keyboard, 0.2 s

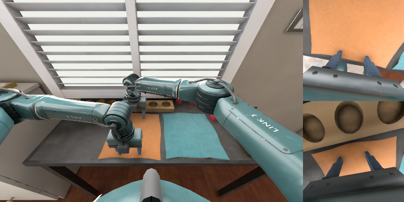R -83 412 389, 0 100 0, 100 0 0, 68. L -88 410 196, 1 100 1, 100 -1 0, 68. Base. Head 0 38. Camera 430, 0 62 79, 100 0 0

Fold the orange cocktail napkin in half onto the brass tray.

R> f4 w1 L> f5
